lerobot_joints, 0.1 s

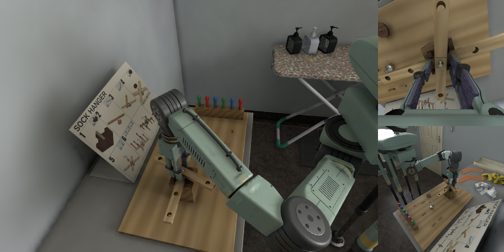R joints -55 108 70 99 -111 -106 -18, 695 18 154, 0 0 -100, 52 85 0, 38. Torso joints 590. Base. Camera 600 451 757, 9 -71 -70, -100 -4 -9
{"j1.pos": -54.9, "j2.pos": 107.6, "j3.pos": 70.2, "j4.pos": 98.6, "j5.pos": -111.1, "j6.pos": -105.8, "j7.pos": -18.3, "grip.pos": 32, "t1.pos": 589.9, "forward.pos": 0.0, "left.pos": 0.0, "turn_left.pos": 0.0}

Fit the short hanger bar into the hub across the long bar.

{"j1.pos": -51.7, "j2.pos": 107.9, "j3.pos": 71.5, "j4.pos": 95.1, "j5.pos": -110.2, "j6.pos": -105.8, "j7.pos": -17.7, "grip.pos": 32, "t1.pos": 590.9, "forward.pos": 0.0, "left.pos": 0.0, "turn_left.pos": 0.0}
